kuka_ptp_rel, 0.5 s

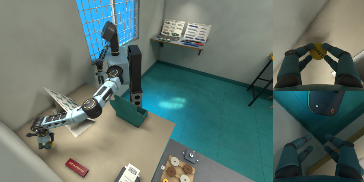R joints 28 97 -77 134 74 -34 -66, 258 -272 794, 7 36 -93, -22 92 34, 31, tips 19 -24 131, 19 24 131, -19 24 130, -19 -24 131. L joints 78 61 -88 64 89 -66 91, 579 474 888, 23 -1 -97, -3 -100 0, 19, tips 19 17 130, 19 -18 130, -19 -25 130, -19 23 131. Torso joints 702. Base. Camera 67 971 1711, -14 -73 -67, -98 19 0

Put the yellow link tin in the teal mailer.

R: PTP_REL {A1 9.51, A2 17.21, A3 -8.57, A4 3.74, A5 39.64, A6 1.89, A7 -41.63}
R: GRIP(31.2)
L: PTP_REL {A1 6.67, A2 3.88, A3 -1.47, A4 9.07, A5 -0.33, A6 -5.30, A7 6.79}
L: GRIP(3.9)
